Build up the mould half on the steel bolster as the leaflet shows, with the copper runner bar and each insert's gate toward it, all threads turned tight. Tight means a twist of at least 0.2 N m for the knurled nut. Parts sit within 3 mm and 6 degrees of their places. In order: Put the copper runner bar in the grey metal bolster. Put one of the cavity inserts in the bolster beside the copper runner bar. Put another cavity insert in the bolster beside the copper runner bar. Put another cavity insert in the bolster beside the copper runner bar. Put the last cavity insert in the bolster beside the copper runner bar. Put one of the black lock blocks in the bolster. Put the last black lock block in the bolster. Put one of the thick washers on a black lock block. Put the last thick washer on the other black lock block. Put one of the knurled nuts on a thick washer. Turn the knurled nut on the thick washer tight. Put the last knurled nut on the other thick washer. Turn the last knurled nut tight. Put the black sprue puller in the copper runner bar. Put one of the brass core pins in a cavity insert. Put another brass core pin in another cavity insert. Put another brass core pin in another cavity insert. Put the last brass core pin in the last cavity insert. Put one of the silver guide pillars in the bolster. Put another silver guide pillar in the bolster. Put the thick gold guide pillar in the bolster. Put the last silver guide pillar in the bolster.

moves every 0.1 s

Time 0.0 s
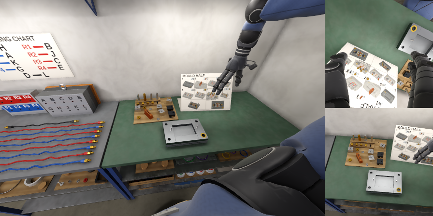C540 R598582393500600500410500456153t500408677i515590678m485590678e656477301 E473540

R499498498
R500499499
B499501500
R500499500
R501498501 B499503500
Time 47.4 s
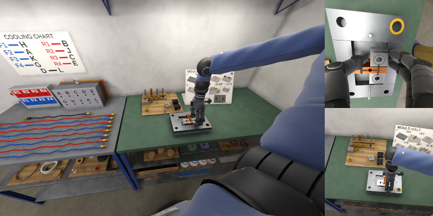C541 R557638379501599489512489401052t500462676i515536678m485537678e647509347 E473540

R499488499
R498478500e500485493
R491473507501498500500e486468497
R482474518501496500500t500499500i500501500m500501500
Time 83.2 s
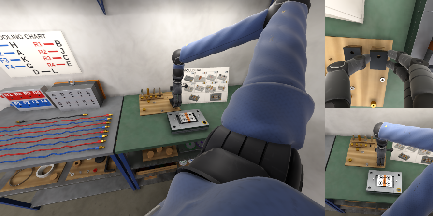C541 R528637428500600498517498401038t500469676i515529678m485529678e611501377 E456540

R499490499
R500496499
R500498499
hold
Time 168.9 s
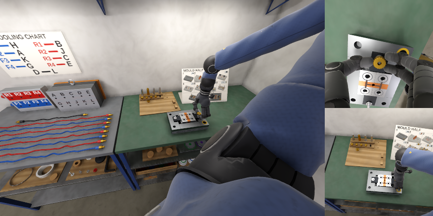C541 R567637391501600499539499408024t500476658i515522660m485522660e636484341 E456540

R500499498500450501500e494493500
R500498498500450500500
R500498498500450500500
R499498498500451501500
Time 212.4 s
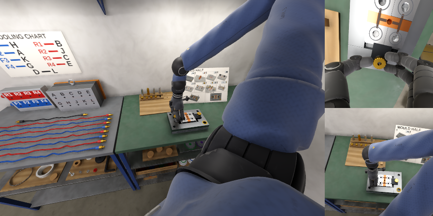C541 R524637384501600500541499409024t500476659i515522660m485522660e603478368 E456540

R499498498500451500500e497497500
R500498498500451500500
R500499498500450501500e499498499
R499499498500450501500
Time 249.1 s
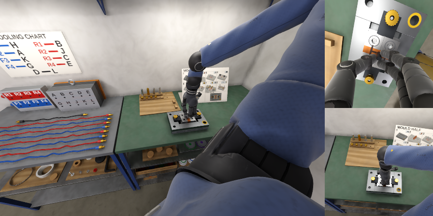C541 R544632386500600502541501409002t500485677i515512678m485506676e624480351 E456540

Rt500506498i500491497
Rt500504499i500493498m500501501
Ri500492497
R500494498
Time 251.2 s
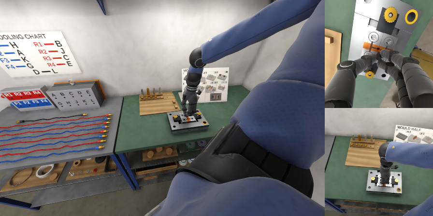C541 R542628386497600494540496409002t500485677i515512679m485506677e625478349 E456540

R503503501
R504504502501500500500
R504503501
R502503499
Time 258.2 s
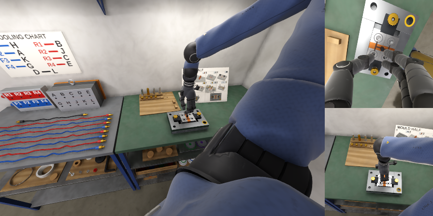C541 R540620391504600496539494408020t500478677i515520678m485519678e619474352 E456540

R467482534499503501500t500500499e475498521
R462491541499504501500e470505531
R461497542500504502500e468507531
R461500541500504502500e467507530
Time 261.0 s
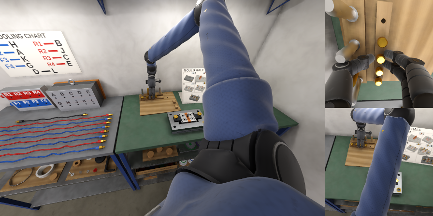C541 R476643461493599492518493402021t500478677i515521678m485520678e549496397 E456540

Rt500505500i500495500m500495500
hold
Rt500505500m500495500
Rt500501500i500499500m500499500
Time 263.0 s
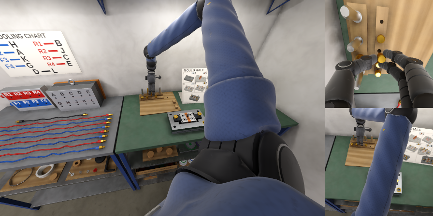C541 R476634461493599492518493402006t500486675i515519678m485510676e551492394 E456540

R506487491
R514482482500500499500
R523481471
R530482462499500498500
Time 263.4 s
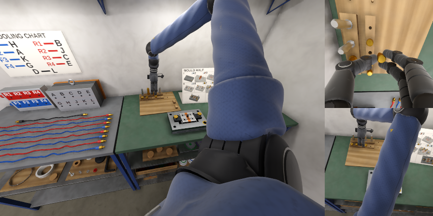C541 R482629454493599492518493402006t500486675i515519678m485510676e559486390 E456540

R533485459
R533487459498500498500i500472487m500488495
R532489459498500498500
R532490458498500498500e537497486
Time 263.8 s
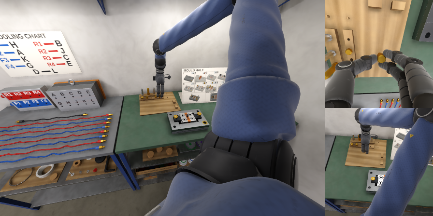C541 R497623435495599491517492402006t500486675i515519678m485510676e576481383 E456540

R533491458498500497500e537499486
R533492458e535499485
R533493458498500498500
R534493457498500497500
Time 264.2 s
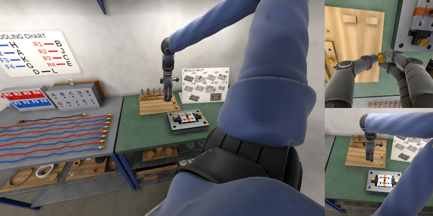C541 R511621417497599489517490402006t500486675i515519678m485510676e593480375 E456540

R534494458498500497500
R534496458498501497500
R533498458
R534499458498500498500
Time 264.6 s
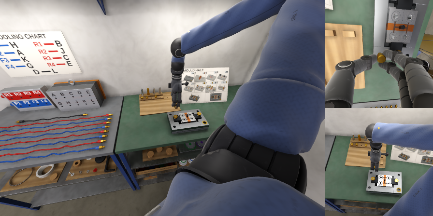C541 R523620402499599488516488402006t500486675i515519678m485510676e609481366 E456540

R534500457498500497500e529501478
R532504460498500497500e523500480
R528510464e519503484
R520515474498500498500t500523489i500471486m500489495
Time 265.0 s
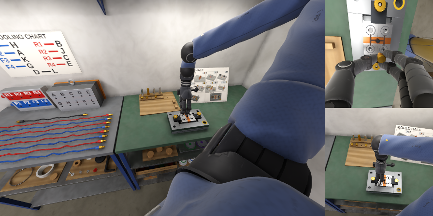C541 R536622386502599487516487402006t500486675i515519678m485510676e621482356 E456540

R511518486
R503514495
R500506498t500518492i500475488m500493497
R500500498t500515494i500477490m500496499
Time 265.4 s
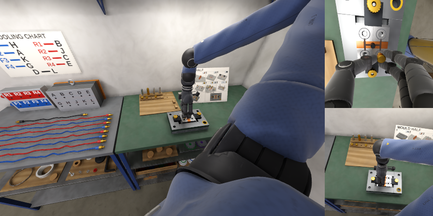C541 R539629383503599485515485402007t500485675i515519678m485510676e622485358 E456540

hold
Rt500516493
R499500498
R498502497500500501500
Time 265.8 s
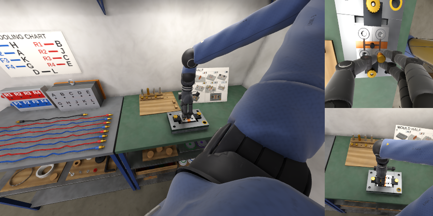C541 R539629383503599485515485402007t500485676i515519678m485510677e622485358 E456540

R498504497
R498504497500500501500
R499504497
R499503498t500515493i500478490
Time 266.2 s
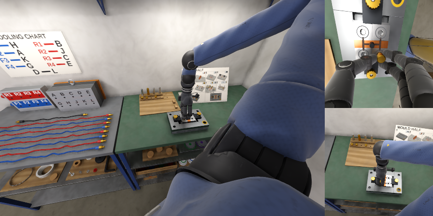C541 R538631382502599485516485402007t500485676i515519678m485510677e622487359 E456540

R500502498
Rm500497499
hold
hold
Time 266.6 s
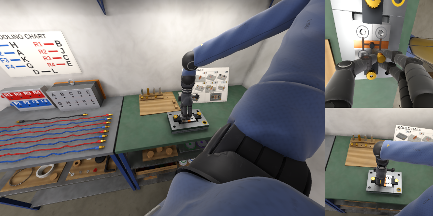C541 R538632382501599485516485402007t500485676i515519678m485510677e623487359 E456540

R500501498
R500503498t500518492i500476489m500494498
Rt500521490i500474487m500492496
R500501498t500523489i500471486m500490496
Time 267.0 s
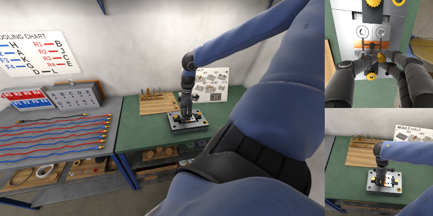C541 R538633382501599485516485402007t500485675i515519678m485510676e623488360 E456540

hold
Rm500490496
Rt500518492i500478490m500493497
Rt500506498i500492497m500497499
Rt500499500i500501500m500501500
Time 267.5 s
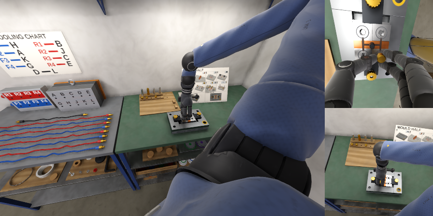C541 R538633382502599485516485402007t500485675i515520678m485510677e623488360 E456540

Rt500498500i500502500m500502500
Rt500496500i500502500m500503500
Rt500495501i500502500m500504500
Rt500495501i500501499
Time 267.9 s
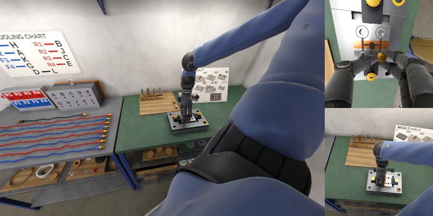C541 R538633382502599485516485402012t500484674i515524679m485513677e623488360 E456540

Rt500495501i500501499m500503500
Rt500494502m500502500
Rt500494502
Rt500493502m500500499
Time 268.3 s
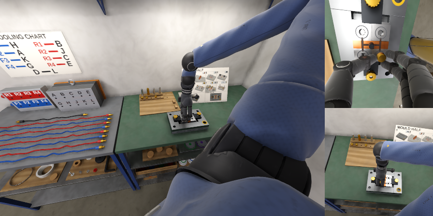C541 R538633382502599485516485402015t500483674i515524678m485516677e622488360 E456540

Rm500499500
Rt500493503i500498500
Rt500493503i500497500
R500499499t500493503
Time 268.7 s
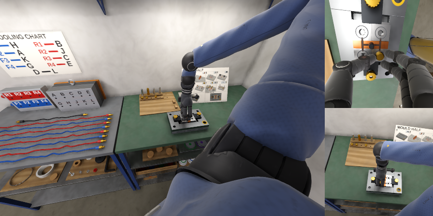C541 R538633382502599485516485402015t500481675i515523678m485515677e622488360 E456540

R500491499
R499481500t500493502
R496470505501501500500t500499500m500504500
R491465511501502501500m500505501
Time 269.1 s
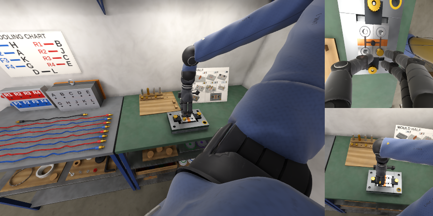C541 R537624383501599486515486402021t500475677i515522678m485516677e623484356 E456540

R482470525501503501500t500503500i500499501
R475480538501503501500i500499500m500503501e477495516
R470491545501504501500e471498524
R469497546501504501500
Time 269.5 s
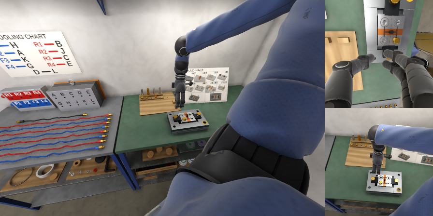C541 R527617400499599487510487401020t500478677i515521678m485520678e614480361 E456540

R470499545502504502500
R470500544502504502500
R471501544502504502500
R470503545503504502500
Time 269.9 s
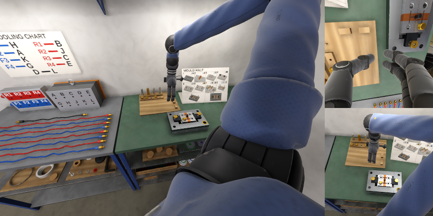C541 R514618420497599488505488401020t500478677i515520678m485520678e600481372 E456540

R470505545503504502500
R470506545503504502500
R471507545503504502500
R471508545502504502500
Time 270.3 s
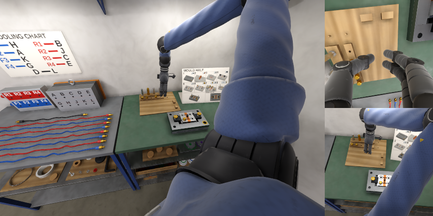C541 R503621437495599490500490400020t500478677i515520678m485520678e584483381 E456540

R471510544502504502500
R471512544503504502500
R473517541503504502500
R476522536503504502500
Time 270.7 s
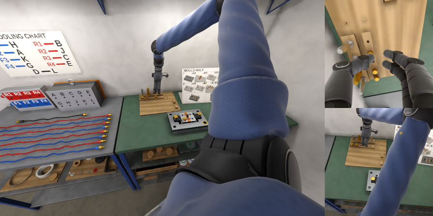C541 R490628457493599492494491401020t500478677i515520678m485520678e567488390 E456540

R485524524502503502500
R494521511502502502500
R500512502
hold
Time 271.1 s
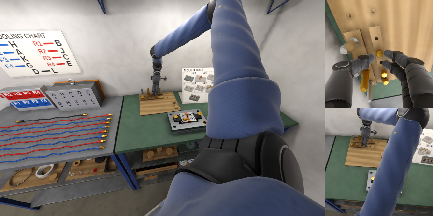C541 R487636462491599493492493401020t500478677i515520678m485520678e562494394 E456540

hold
hold
R500508499
R500516498
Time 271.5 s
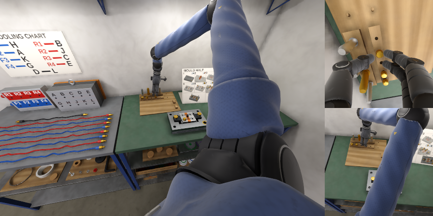C541 R487638463491599494492493401020t500478677i515520678m485520678e562495395 E456540

R501518498
R500513499
R500506498
hold
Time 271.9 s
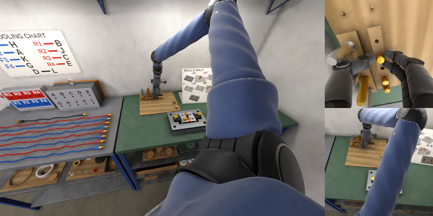C541 R487644462491599494492493401020t500478677i515520678m485520678e561498396 E456540

hold
Rt500505499i500496500m500497500
Rt500506499m500496500
Rt500505500i500496500
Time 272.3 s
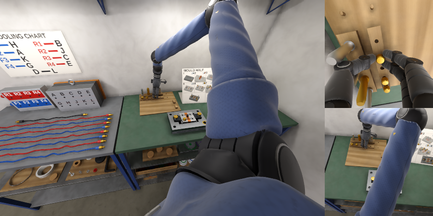C541 R487644462491599494492493401014t500481676i515518678m485518678e561498396 E456540

Rt500499500i500501500m500496500
Rm500496500
Rt500510496i500492497m500494498
Rt500521491i500484494m500487494
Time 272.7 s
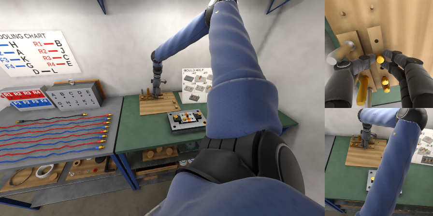C541 R487643462491599494492493401012t500482676i515518678m485515678e561498396 E456540

Rt500519493i500485495m500488495
Rt500516493i500484494m500488495
R500493499t500517493i500482494m500488495
R500488498i500482493
